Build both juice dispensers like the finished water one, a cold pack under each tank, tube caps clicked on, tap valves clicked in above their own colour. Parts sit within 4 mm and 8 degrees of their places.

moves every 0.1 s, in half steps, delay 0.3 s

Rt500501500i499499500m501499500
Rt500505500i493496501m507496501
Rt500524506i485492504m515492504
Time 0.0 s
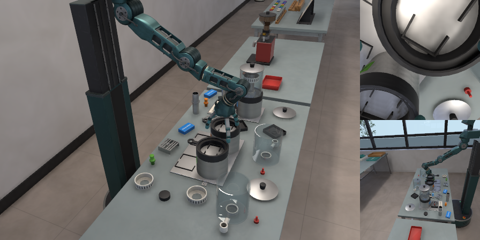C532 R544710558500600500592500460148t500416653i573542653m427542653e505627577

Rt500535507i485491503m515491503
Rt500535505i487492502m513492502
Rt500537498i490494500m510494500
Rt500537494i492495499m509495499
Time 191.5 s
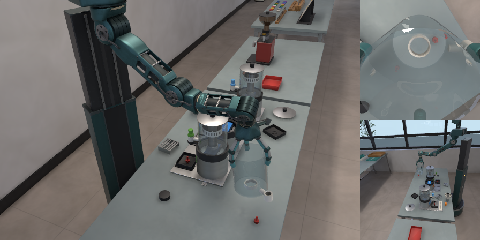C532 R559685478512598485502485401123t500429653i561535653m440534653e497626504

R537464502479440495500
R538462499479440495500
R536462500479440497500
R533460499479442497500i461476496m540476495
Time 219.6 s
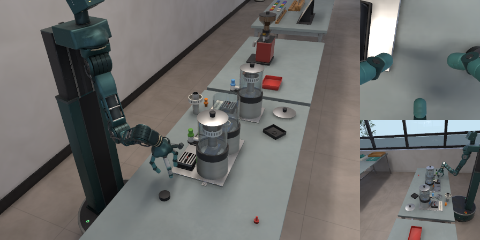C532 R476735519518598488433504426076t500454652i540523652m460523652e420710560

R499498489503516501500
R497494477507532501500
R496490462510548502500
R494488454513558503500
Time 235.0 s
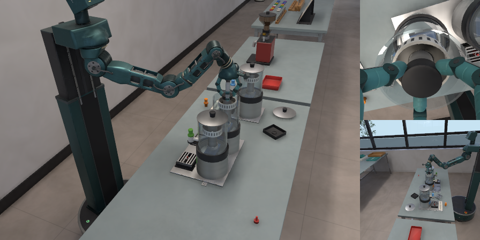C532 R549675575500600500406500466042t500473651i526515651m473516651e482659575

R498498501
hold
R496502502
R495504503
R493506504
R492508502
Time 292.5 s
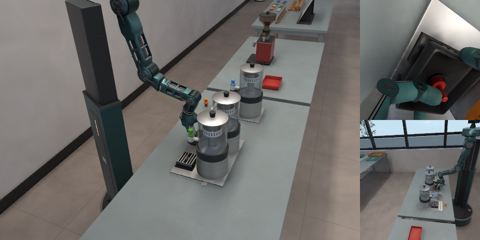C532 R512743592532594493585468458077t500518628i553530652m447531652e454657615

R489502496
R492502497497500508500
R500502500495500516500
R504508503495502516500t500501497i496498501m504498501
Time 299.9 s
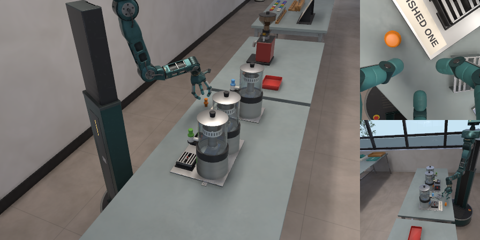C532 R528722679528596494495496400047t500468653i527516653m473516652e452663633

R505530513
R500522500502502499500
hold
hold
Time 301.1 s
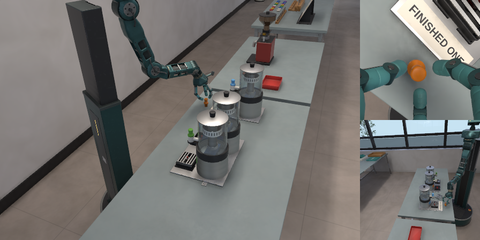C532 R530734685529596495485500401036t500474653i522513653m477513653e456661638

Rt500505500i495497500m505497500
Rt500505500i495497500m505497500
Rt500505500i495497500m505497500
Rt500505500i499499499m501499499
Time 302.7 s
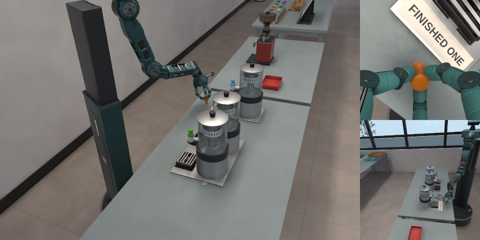C532 R530727682528596495483500401013t500486651i512507651m486508652e455662636

R494454400503522505500
R495454402503524505500
R495456402502524504500i465481471
R495456402500524504500
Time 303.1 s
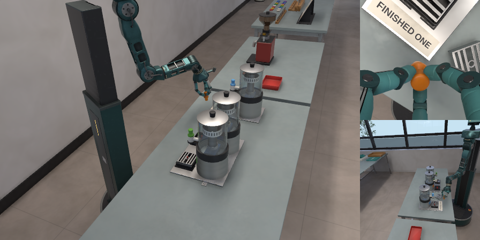C532 R529717666525597494471502404013t500486651i512507651m486508652e448664629

R491458399500524504500
R494458400502526504500
R492458401502526504500
R494458400500524504500
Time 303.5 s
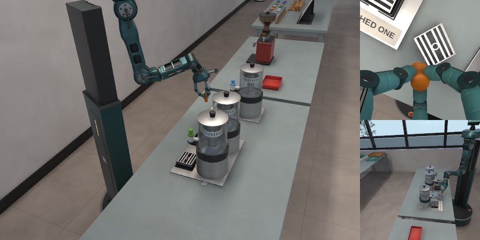C532 R528708645521597492455502411013t500486651i512507651m486508652e443665626

R492458401499524503500i465481471
R491458399499524503500i465481471
R491458399499526503500i465482471
R493458398499526503500i465482471
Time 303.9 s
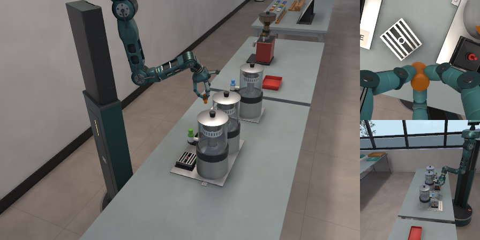C532 R526699625517598490440503420013t500486651i512507651m486508652e443665624

R496460399500524504500i465482471
R497464401500524504500i465482472m537479468
R500474408500522504500i465482472
R502486420500518504500i465482472
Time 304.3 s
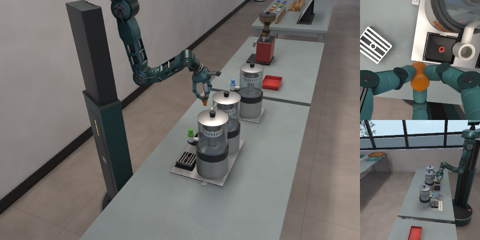C532 R524691604513598488427502432013t500486651i512507651m486508652e448664619

R502508447499512503500i465482472
R503524474i465482472
R502522495i465482472
R500508500498500501500i465482472
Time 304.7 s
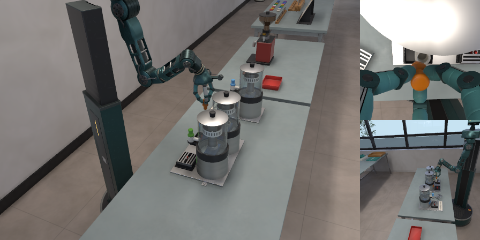C532 R524688587509599488418500442013t500486651i512507651m486508652e454662614

Ri465482472
Ri465482472
Ri465482472
R501504502i465482472
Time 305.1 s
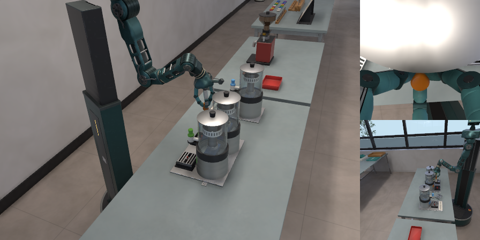C532 R524690587509599487418499443013t500486651i512507651m486508652e453662614

R501510502i465482472
R502512499i465482472
R502512499i465483472m537479467
R502512499i465483472
R500512500i465483472
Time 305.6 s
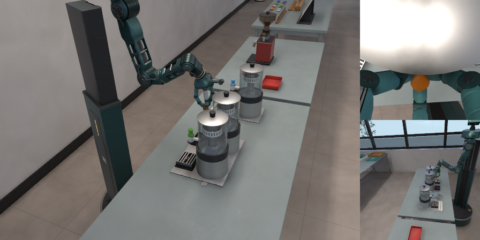C532 R524692587509599487418499443013t500486651i512507651m486508652e453662614

R500512500i465483472
R500512500i465483472
R500512500i465483472
R500514500i465483472m537479468
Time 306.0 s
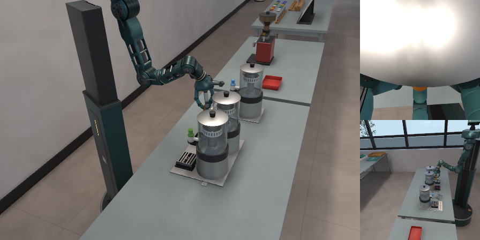C532 R524694586509599487418499443013t500486651i512507651m486508652e452663615

R502514499i465483472
R500514500i465483472m537479468
R499516498i465483472m537479468
R499520498i465483472m537479468
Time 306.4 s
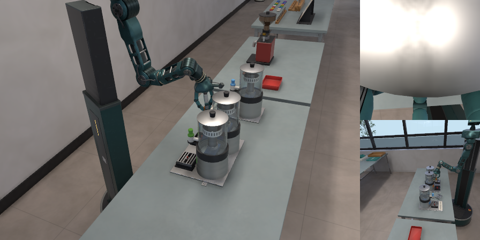C532 R524696587509599486418500443013t500486651i512507651m486508652e451663615

R499516498t499527482i465483472m537479468
R496516500t499527482i465483472m537479468
R495520498500500500500i465483472m537479468
R495524498i465483472m537479468
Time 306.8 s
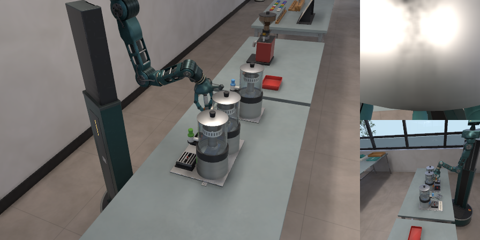C532 R524698587509599487418500443013t500486651i512507651m486508652e451663615

R495528498t499527483i465483472m537479468
R493530499i465480470m536479470
R493530499
R490530498
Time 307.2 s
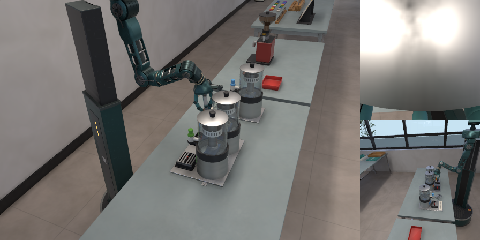C532 R523699586510599486418501443013t500486650i512507651m486508652e449663616

R489536496
R487540497
R504502498501500502500
hold
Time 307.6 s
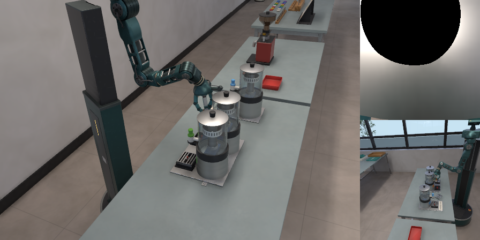C532 R524700587511598486418501442013t500485651i512507651m486508651e449663616

R505504497
hold
hold
hold
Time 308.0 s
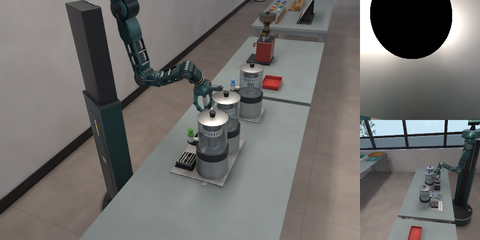C532 R524700586510599487418501442013t500485651i512507651m486508652e449663616

R497502499502500504500t500521488i472484480m529483479
R497500499t500508497i490494495m511494495
Rt500499500i500500501m500500501
R496496500t500499500i501500500m499500500
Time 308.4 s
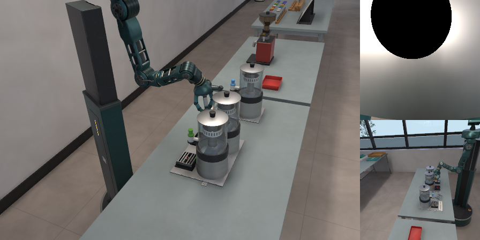C532 R524700586510599487418501442013t500485651i512507651m486508652e450663616

R492476502t500499499i501501499m499501499
R487454505t500499499i501501499m499501499
R479450511t500499499i501501499m498501499
R468464516t500498500i503502500m497502500
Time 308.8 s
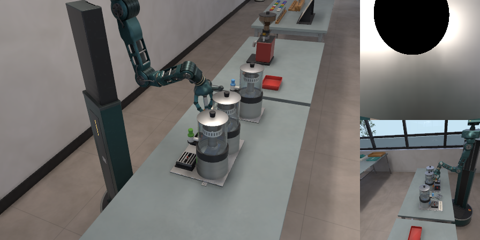C532 R523698586509599487418500442019t500482652i515509652m484509653e450663615

R464478518t500498501
R469484514t500498501i503502501
R484492508t500498501
R495498503
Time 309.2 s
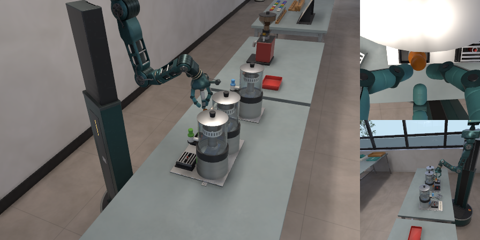C532 R519690589510599487418500442023t500480651i517510652m482510652e448664617

hold
hold
hold
Rt500510500i511507500m489506500
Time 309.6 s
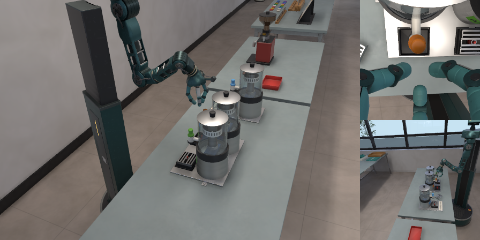C532 R515689590509599487418500442027t500478652i519511652m481511652e446664618

Rt500526490i516509502m484509502
Rt500529484i521512503m479512503
Rt500527481i522512502m478513502
Ri520511500m480512500
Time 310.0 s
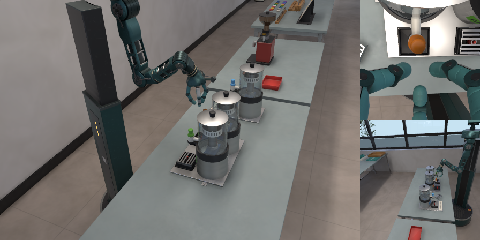C532 R515689590509599487418500442031t500484652i524514653m476514652e446664617

Ri517510497m482510497
Ri511507497
Rt500501496
Rt500501495
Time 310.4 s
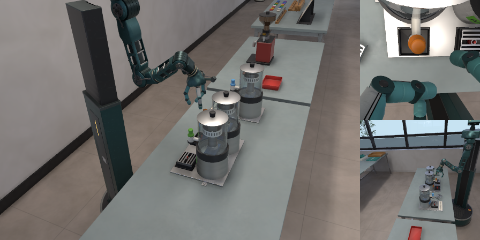C532 R515689590509599487418500442071t500517633i549528655m450529655e446664617

hold
Rt500501496
hold
R500500504498498501500
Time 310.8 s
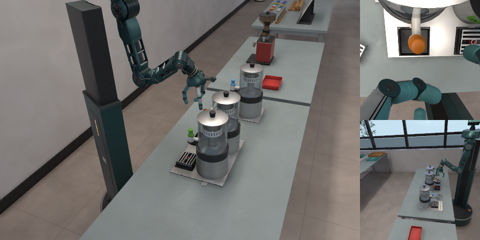C532 R515689590509599487418500442085t500518626i558533652m442534652e446664617

R500498522496488502500
R501498547493472504500
R506500569489456505500t500500501
R510506582488446506500
R515520587489442505500t500500501
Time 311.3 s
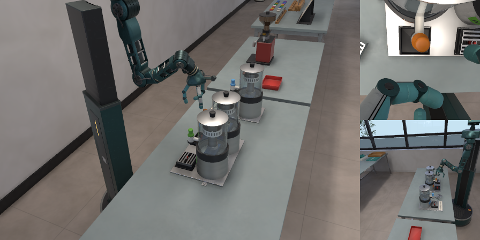C532 R515689595509598485424497435086t500519624i558533652m442534652e446664618

R517536583490440507500t500500502
R522550579491440509500t500499502
R526560574491440509500t500499502
R528570573491440509500
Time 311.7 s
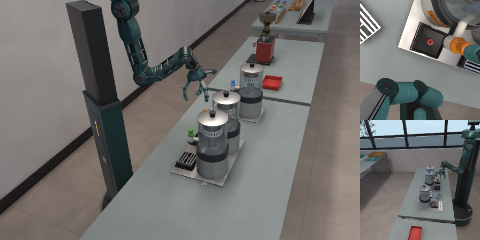C532 R518693611511597481455488411086t500519626i558533652m442534652e447664621

R526576570491440509500t500501497
R525578568489440510500
R524580566489442510500
R527582562489446510500t500500499
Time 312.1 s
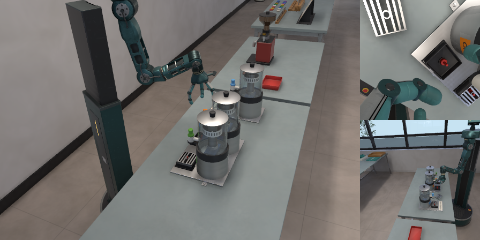C532 R524706626513597479497479402085t500518627i558533652m442534652e452663624

R525584559489448510500
R522578547490456507500
R515568535494466505500
R507554519497480504500t500500501
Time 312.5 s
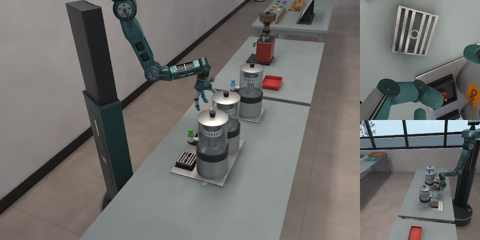C532 R529723639515596476537472411086t500519624i558533652m442534652e462660628

R502542508
R501524502t500500501
Rt500500501
R500500500t500499502
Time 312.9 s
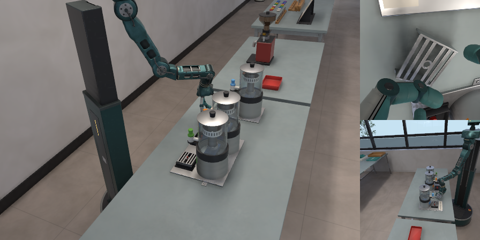C532 R532735644516595475552470420086t500519625i558533652m442534652e469657632

hold
Rt500499502
Rt500500501
R500508500t500501497
R500522500500498500500
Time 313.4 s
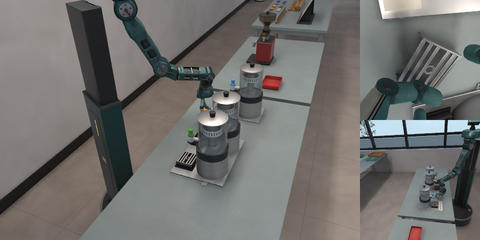C532 R532736644516596475551470419085t500518627i558533652m442534652e469657632

R500530500
R500530500t500500499
R500528500501500502500
R500524500
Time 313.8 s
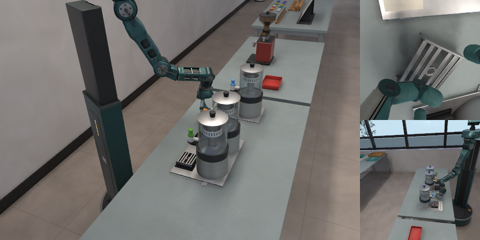C532 R531740644516596475552470420086t500519624i558533652m442534652e471657632

R500514500500500500500
R500506500t500500501
R500502500
Rt500500501
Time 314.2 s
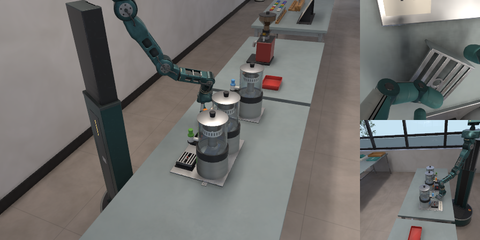C532 R531745644516596476552471420086t500519624i558533652m442534652e474655632

Rt500500501
Rt500499502i487493500m513492500
hold
Rt500499502
